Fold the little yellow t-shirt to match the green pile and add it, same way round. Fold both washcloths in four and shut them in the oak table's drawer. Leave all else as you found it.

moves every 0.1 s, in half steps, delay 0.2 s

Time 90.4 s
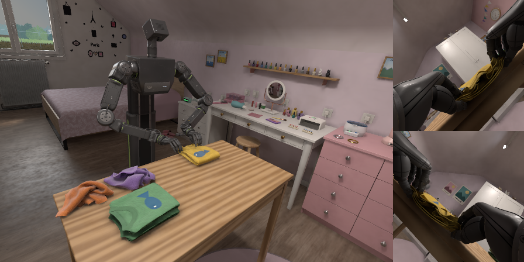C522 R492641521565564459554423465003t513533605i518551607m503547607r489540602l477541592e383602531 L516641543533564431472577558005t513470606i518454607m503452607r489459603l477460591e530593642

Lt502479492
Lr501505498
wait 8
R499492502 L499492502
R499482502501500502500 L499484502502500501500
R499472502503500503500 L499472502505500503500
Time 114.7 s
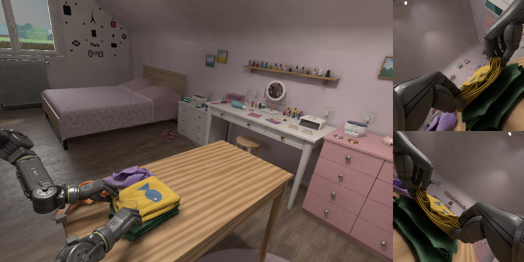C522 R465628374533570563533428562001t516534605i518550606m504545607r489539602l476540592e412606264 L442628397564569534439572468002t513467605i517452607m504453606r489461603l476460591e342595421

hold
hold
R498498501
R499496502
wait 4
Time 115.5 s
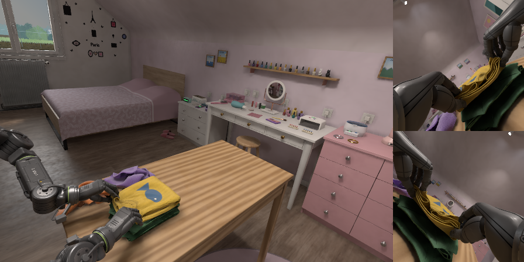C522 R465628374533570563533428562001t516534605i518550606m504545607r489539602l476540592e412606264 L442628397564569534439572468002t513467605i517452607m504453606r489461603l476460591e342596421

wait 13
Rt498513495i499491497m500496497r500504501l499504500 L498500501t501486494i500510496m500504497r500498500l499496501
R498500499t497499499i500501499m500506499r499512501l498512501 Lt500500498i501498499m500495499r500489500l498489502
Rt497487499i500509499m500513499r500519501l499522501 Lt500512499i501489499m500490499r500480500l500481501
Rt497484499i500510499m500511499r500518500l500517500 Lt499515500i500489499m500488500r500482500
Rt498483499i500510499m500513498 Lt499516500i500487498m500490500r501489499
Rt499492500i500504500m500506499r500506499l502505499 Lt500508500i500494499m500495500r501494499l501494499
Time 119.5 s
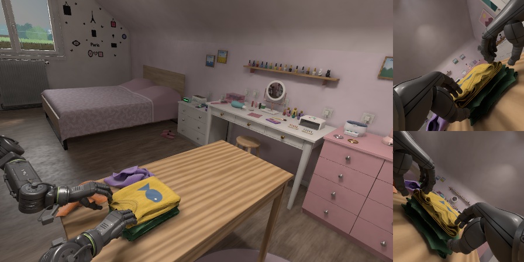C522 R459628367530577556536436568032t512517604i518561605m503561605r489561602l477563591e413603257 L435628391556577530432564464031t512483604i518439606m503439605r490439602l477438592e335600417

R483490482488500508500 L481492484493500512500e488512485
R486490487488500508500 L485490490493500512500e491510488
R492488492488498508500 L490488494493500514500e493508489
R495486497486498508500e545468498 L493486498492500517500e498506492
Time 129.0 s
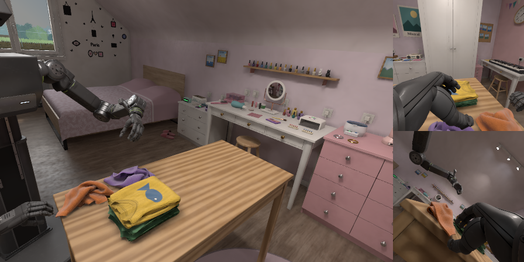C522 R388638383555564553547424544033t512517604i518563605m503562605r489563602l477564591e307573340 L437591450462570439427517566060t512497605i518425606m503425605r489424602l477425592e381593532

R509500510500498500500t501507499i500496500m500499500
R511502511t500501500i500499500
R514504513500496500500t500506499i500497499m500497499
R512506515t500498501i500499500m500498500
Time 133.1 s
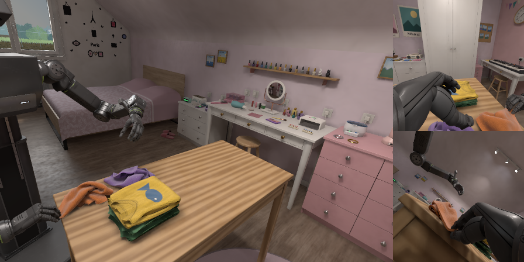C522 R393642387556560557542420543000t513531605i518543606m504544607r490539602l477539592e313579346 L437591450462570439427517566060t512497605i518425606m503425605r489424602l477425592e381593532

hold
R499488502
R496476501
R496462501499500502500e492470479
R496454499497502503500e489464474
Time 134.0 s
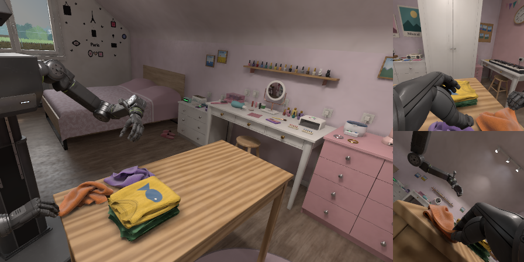C522 R393636387555562556544422544000t511531605i514542605m504544607r490538602l477539592e311574342 L437591450462570439427517566060t512497605i518425606m503425605r489424602l477425592e381593532

R508440512497508505500
R510438516497510505500
R512436520498510507500
R514436521498512507500
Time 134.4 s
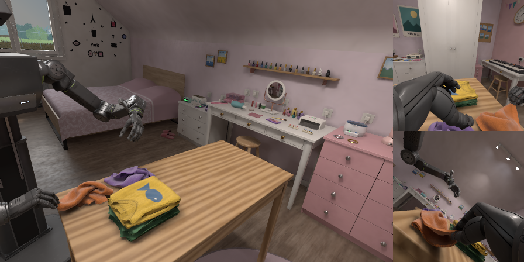C522 R394627388556564552548424543000t511531605i514542605m504544607r490538602l477539592e307568338 L437591450462570439427517566060t512497605i518425606m503425605r489424602l477425592e381593532

R514434523498512507500
R515434525496512507500
R515430525495512505500
R514428523496512507500
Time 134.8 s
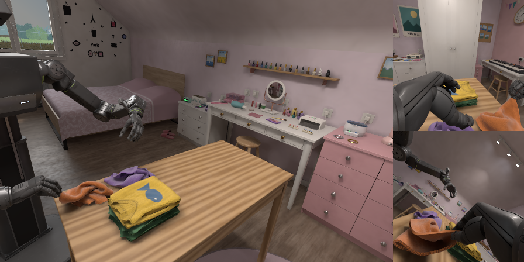C522 R397617391557567547553426541000t511531605i514542605m504544607r490538602l477539592e304565336 L437591450462570439427517566060t512497605i518425606m503425605r489424602l477425592e381593532

R514426523498512507500
R514426523498514509500
R514424523499514511500
R513424524499516513500
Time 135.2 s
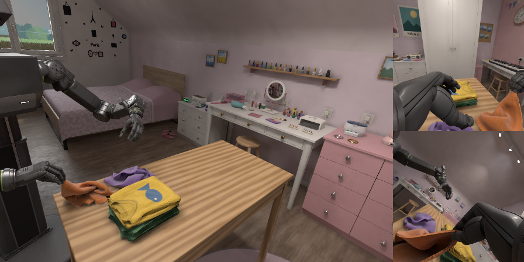C522 R399607395557571542559429539000t511531605i514542605m504544607r490538602l477539592e301564335 L437591450462570439427517566060t512497605i518425606m503425605r489424602l477425592e381593532

R512424522499516513500e490570532
R513424519499518513500
R515422517499518511500
R515422517499518511500
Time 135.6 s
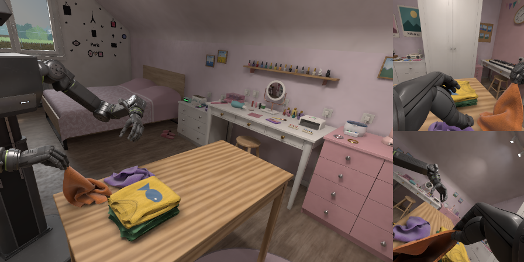C522 R402595399555575537567434534000t511531605i514542605m504543607r490538602l477539592e298571338 L437591450462570439427517566060t512497605i518425606m503425605r489424602l477425592e381593532

R514422515499518511500
R510422516499518513500
R508420512499518513500
R505420511499518513500
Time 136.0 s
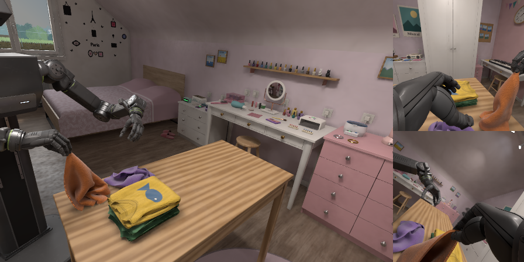C522 R405583401553579531574439528000t511531605i514542605m504543607r490538602l477539592e302578342 L437591450462570439427517566060t512497605i518425606m503425605r489424602l477425592e381593532

R504422507499518511500
R502422506499518511500
R499422502501516510500
R499422502503516510500
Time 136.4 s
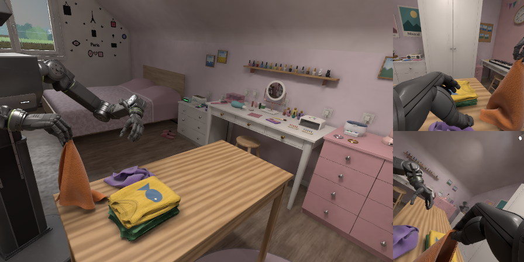C522 R406571403550582526580444521000t511531605i514542605m504543607r490538602l477539592e310576343 L437591450462570439427517566060t512497605i518425606m503425605r489424602l477425592e381593532

R498422501503516510500
R498424501502516508500
R496426501502516508500e547442498
R496428501502516508500e539432492
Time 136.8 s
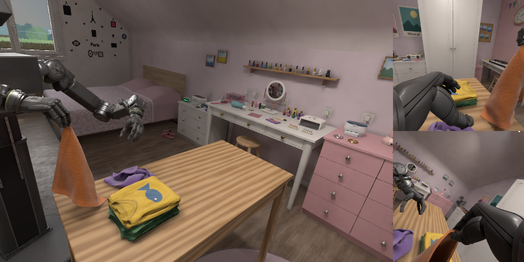C522 R406559403548585522585449513000t511531605i514542605m504543607r490538602l477539592e318571344 L437591450462570439427517566060t512497605i518425606m503425605r489424602l477425592e381593532

R496430501503516510500e534418487
R498430501505514509500e530412490
R498434501504514507500e525412491
R498436501502514508500e518414491
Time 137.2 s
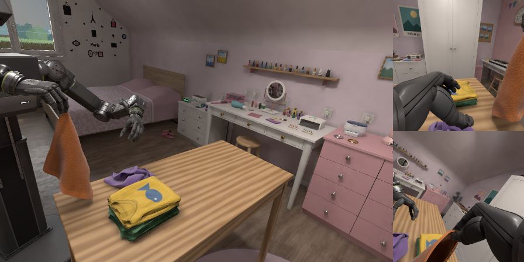C522 R406548403546587519588453505000t511531605i514542605m504543607r490538602l477539592e325561343 L437591450462570439427517566060t512497605i518425606m503425605r489424602l477425592e381593532

R498438501502512508500e515414496
R498440501502512508500e512414499
R498444501502512506500e506420498 Le499500498
R496446501502512506500e502422499
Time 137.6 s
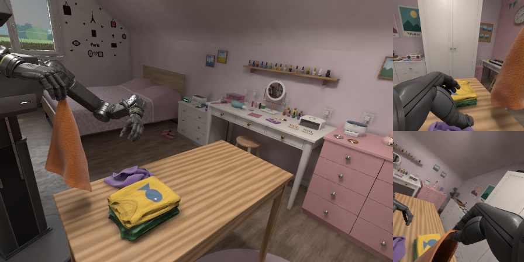C522 R406538403543589518590457497000t511531605i514542605m504543607r490538602l477539592e329548342 L437591450462570439427517566060t512497605i518425606m503425605r489424602l477425592e381593532

R496450501502510506500e498426501
R496454501503510505500e497432503
R498458501503508503500e498438507
R498464499501508504500e497450505
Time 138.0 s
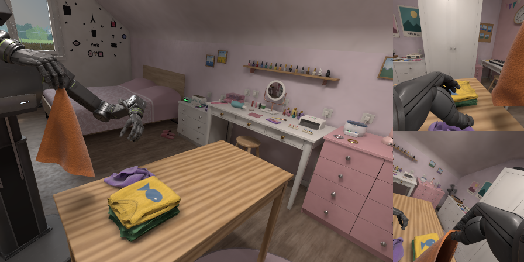C522 R406530403541590516591460491000t511531605i514542605m504543607r490538602l477539592e329535342 L437591450462569439427517566060t512497605i518425606m503425605r489424602l477425592e381593532

R498474499e499468504
Re499482502
hold
R496496501
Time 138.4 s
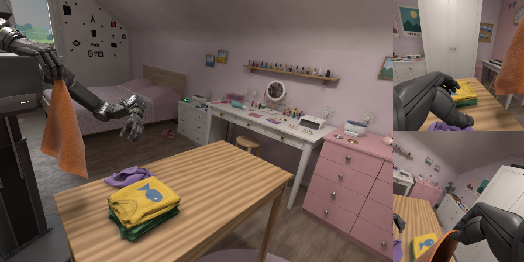C522 R406524403539591515592462487000t511531605i514542605m504543607r490538602l477539592e329526342 L437591450462570439427517566060t512497605i518425606m503425605r489424602l477425592e381593532

hold
R496498501
hold
hold
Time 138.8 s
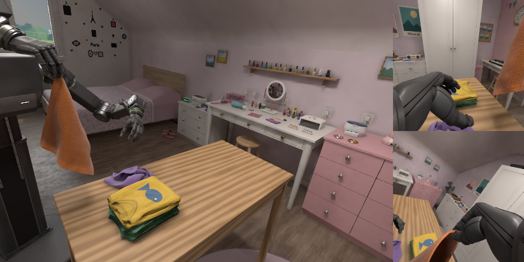C522 R406523403539591515592463486000t511531605i514542605m504543607r490538602l477539592e329525342 L437591450462570439427517566060t512497605i518425606m503425605r489424602l477425592e381593532

hold
hold
hold
hold
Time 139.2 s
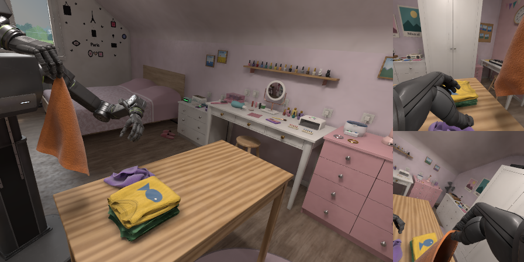C522 R406523403539591515592463486000t511531605i514542605m504543607r490538602l477539592e329525342 L437591450462570439427517566060t512497605i518425606m503425605r489424602l477425592e381593532

hold
hold
hold
hold
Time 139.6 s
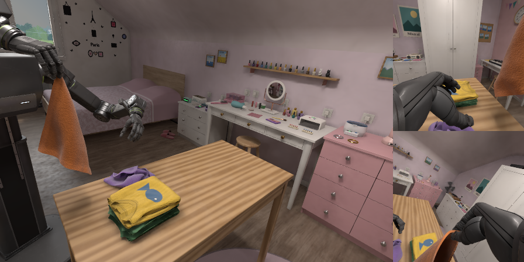C522 R406523403539591515592463486000t511531605i514542605m504543607r490538602l477539592e329525342 L437591450462570439427517566060t512497605i518425606m503425605r489424602l477425592e381593532

hold
hold
hold
hold
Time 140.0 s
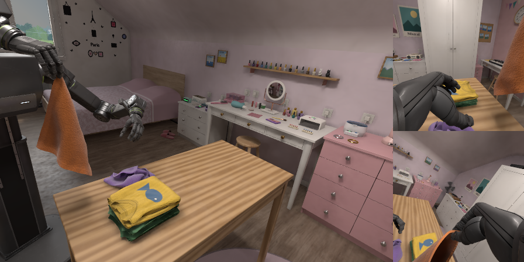C522 R406523403539591515592463486000t511531605i514542605m504543607r490538602l477539592e329525342 L437591450462570439427517566060t512497605i518425606m503425605r489424602l477425592e381593532

hold
hold
hold
hold
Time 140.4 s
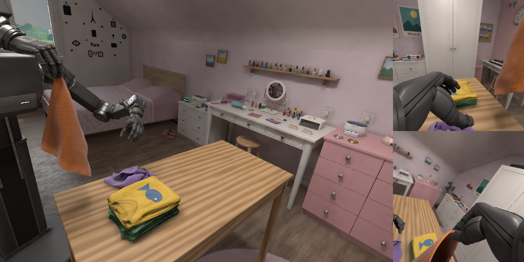C522 R406523403539591515592463486000t511531605i514542605m504543607r490538602l477539592e329525342 L437591450462570439427517566060t512497605i518425606m503425605r489424602l477425592e381593532

hold
hold
hold
hold
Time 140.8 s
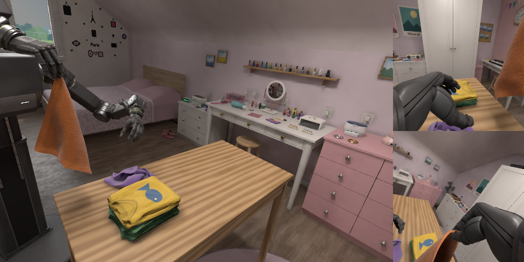C522 R406523403539591515592463486000t511531605i514542605m504543607r490538602l477539592e329525342 L437591450462570439427517566060t512497605i518425606m503425605r489424602l477425592e381593532

hold
hold
hold
hold
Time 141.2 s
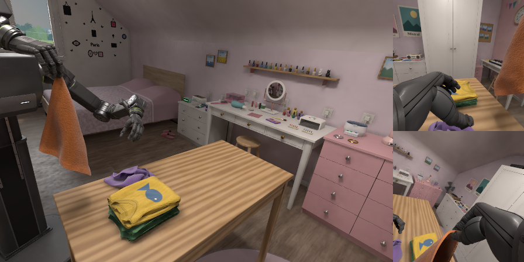C522 R406523403539591515592463486000t511531605i514542605m504543607r490538602l477539592e329525342 L437591450462570439427517566060t512497605i518425606m503425605r489424602l477425592e381593532

hold
hold
hold
hold
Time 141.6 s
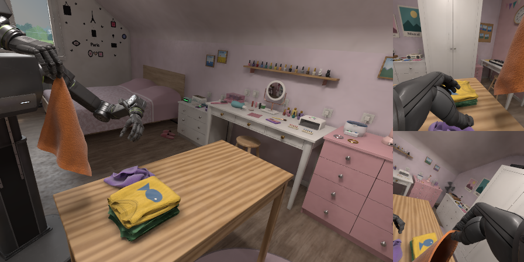C522 R406523403539591515592463486000t511531605i514542605m504543607r490538602l477539592e329525342 L437591450462570439427517566060t512497605i518425606m503425605r489424602l477425592e381593532

hold
hold
hold
hold
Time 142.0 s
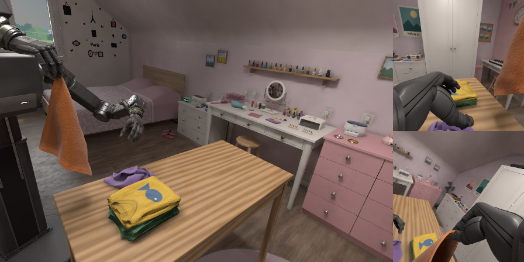C522 R406523403539591515592463486000t511531605i514542605m504543607r490538602l477539592e329525342 L437591450462570439427517566060t512497605i518425606m503425605r489424602l477425592e381593532

hold
hold
hold
hold
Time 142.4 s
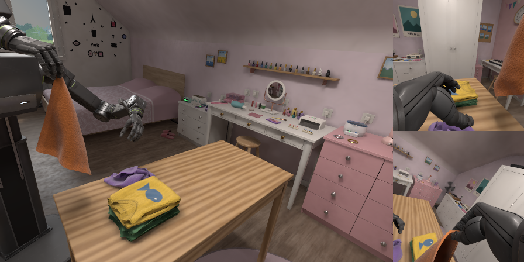C522 R406523403539591515592463486000t511531605i514542605m504543607r490538602l477539592e329525342 L437591450462570439427517566060t512497605i518425606m503425605r489424602l477425592e381593532

hold
hold
hold
hold
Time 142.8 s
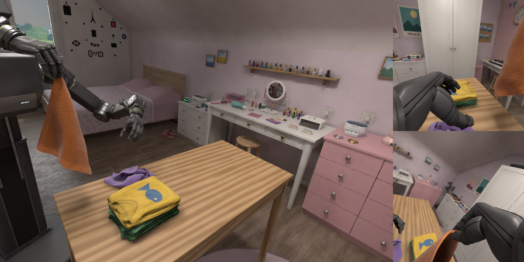C522 R406523403539591515592463486000t511531605i514542605m504543607r490538602l477539592e329525342 L437591450462570439427517566060t512497605i518425606m503425605r489424602l477425592e381593532

hold
hold
hold
hold
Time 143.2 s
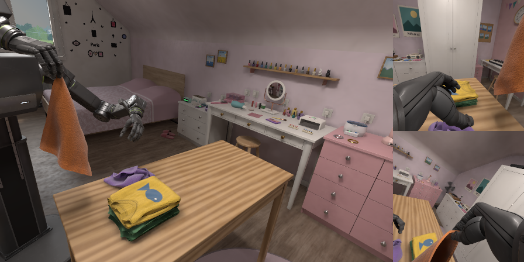C522 R406523403539591515592463486000t511531605i514542605m504543607r490538602l477539592e329525342 L437591450462570439427517566060t512497605i518425606m503425605r489424602l477425592e381593532

hold
hold
hold
hold
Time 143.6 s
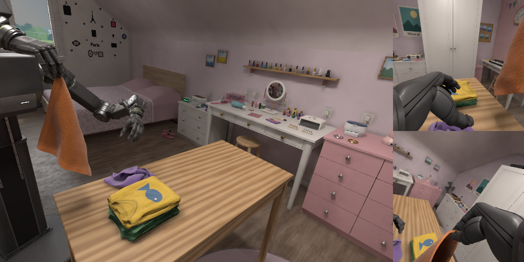C522 R406523403539591515592463486000t511531605i514542605m504543607r490538602l477539592e329525342 L437591450462570439427517566060t512497605i518425606m503425605r489424602l477425592e381593532

hold
hold
hold
hold
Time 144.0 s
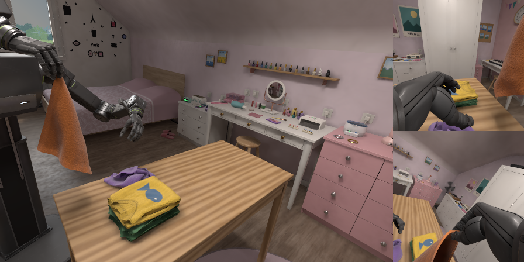C522 R406523403539591515592463486000t511531605i514542605m504543607r490538602l477539592e329525342 L437591450462570439427517566060t512497605i518425606m503425605r489424602l477425592e381593532

hold
hold
hold
hold
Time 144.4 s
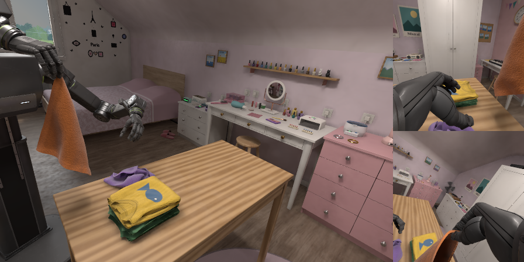C522 R406523403539591515592463486000t511531605i514542605m504543607r490538602l477539592e329525342 L437591450462570439427517566060t512497605i518425606m503425605r489424602l477425592e381593532

hold
hold
hold
hold
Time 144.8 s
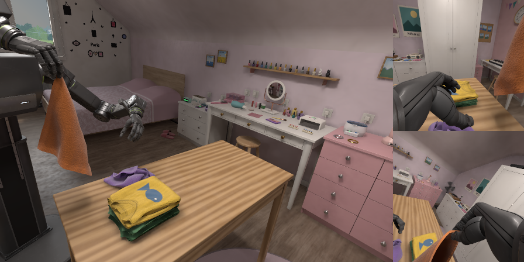C522 R406523403539591515592463486000t511531605i514542605m504543607r490538602l477539592e329525342 L437591450462570439427517566060t512497605i518425606m503425605r489424602l477425592e381593532

hold
hold
hold
hold
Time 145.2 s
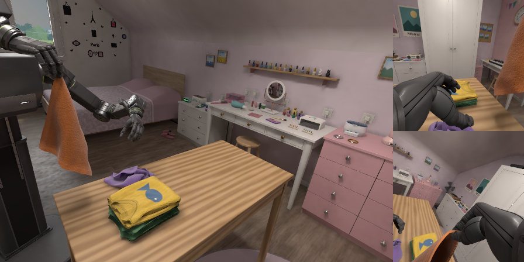C522 R406523403539591515592463486000t511531605i514542605m504543607r490538602l477539592e329525342 L437591450462570439427517566060t512497605i518425606m503425605r489424602l477425592e381593532

R495498497 B500501499
B500502499
R495498495 B500503499
R495500497 B501504499
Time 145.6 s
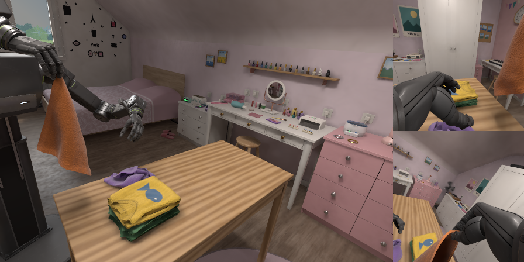C522 R406523403539591515592463486000t511531605i514542605m504543607r490538602l477539592e329525342 L437591450461570439427517566060t512497605i518425606m503425605r489424602l477425592e381593532

R495500495 B501504498
R495500495500498500500 B501504498
R492498494 B500505497
R490498492 B501506497
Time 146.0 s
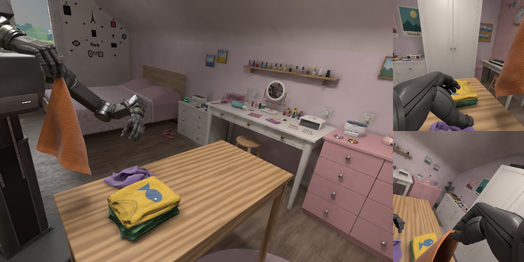C522 R407523403539591514592463486000t511531605i514542605m504543607r490538602l477539592e328525343 L438591450461569439427517567060t512497605i518425606m503425605r489424602l477425592e382593533

R490496494 B501506497
R492498494500498500500 B501507497
R492498492 B501508496
R489498490 B501508496
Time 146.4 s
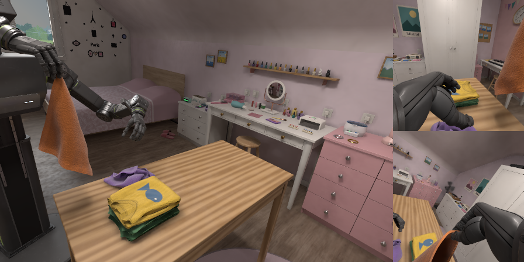C522 R406523403539591515592463486000t511531605i514542605m504543607r490538602l477539592e328526344 L439591451461570440428517567060t512497605i518425606m503425605r489424602l477425592e384593534

R489498490500498500500 B501508496
R489500489 B501509496
R486500487500498500500 B501510495
R489500489500498500500 B502510495
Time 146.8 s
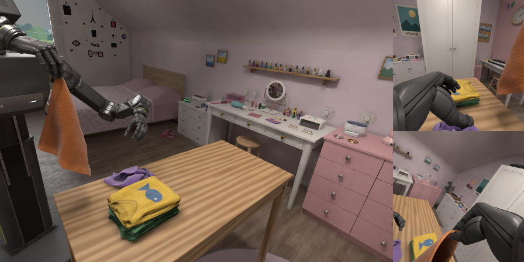C522 R407523403539591515592463486000t511531605i514542605m504543607r490538602l477539592e327526345 L441591452460570440429517568060t512497605i518425606m503425605r489424602l477425592e387593536

R489498489500496500500 B502511495
R488498487 B502511495
R486498485 B501512495
R484498486500498500500 B501512494
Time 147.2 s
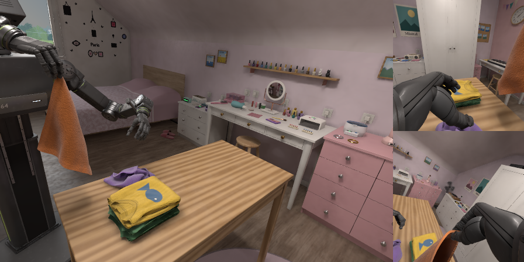C522 R407523403539591515592463486000t511531605i514542605m504543607r490538602l477539592e325527347 L444591454459570441430517569060t512497605i518425606m503425605r489424602l477425592e390593538

R484498486500496500500 B502513494
R486498485 B502513493
R487500483500496500500 B502513494
R485500483 B502514493
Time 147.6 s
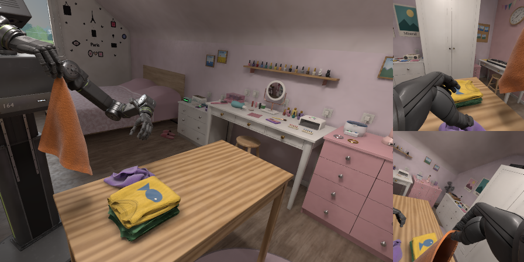C522 R406523403539591515592463486000t511531605i514542605m504543607r490538602l477539592e323528350 L446591456458570441431518570060t512497605i518425606m503425605r489424602l477425592e394593540

R483498484500496500500 B502514493
R481498484 B502515493
R483498484500496500500 B502515493
R483500482500496500500 B502516493
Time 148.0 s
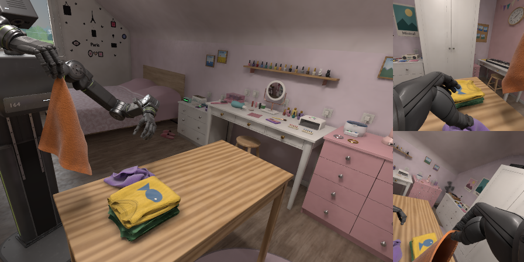C522 R407523403539591515592463486000t511531605i514542605m504543607r490538602l477539592e321529352 L450591457457570442432517571060t512497605i518425606m503425605r489424602l477425592e399593543

R483500482 B502516492
R482498480500496500500 B502516492
R482498480500496500500 B503516492
R482498480500496500500 B503517492
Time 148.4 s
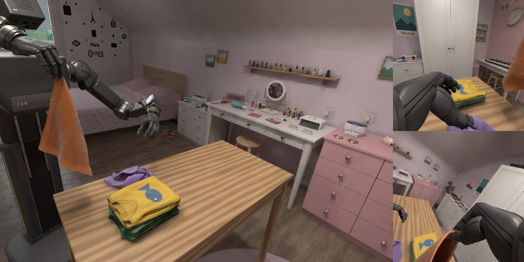C522 R407523403539591515592463486000t511531605i514542605m504543607r490538602l477539592e319530356 L453591459456570443434517573060t512497605i518425606m503425605r489424602l477425592e404593546

R482500480500496500500 B502517492
R482500480500496500500 B502517492
R480498480500496500500 B502517492
R478498479500496500500 B503518491
